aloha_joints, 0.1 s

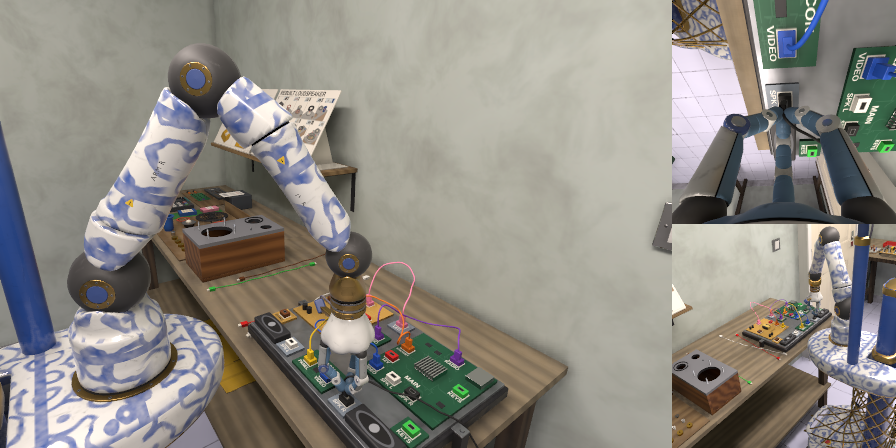R joints 27 24 -8 124 5 31 -5, 373 -215 94, 1 -2 -100, 84 -55 2, 0, tips 0 -9 147, 7 4 146, -7 3 146. Torso joints 564. Base. Camera 17 -637 588, 57 75 -33, 80 -60 2
[0.474, 0.414, -0.137, 2.160, 0.084, 0.549, -0.093, 0.00, 0.000, -0.009, 0.147, 0.007, 0.004, 0.146, -0.007, 0.003, 0.146, 0.564, 0.000, 0.000, 0.000]

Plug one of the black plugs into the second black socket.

[0.476, 0.426, -0.137, 2.144, 0.085, 0.555, -0.095, 0.00, 0.000, -0.005, 0.145, 0.003, -0.002, 0.143, -0.005, 0.003, 0.145, 0.563, 0.000, 0.000, 0.000]
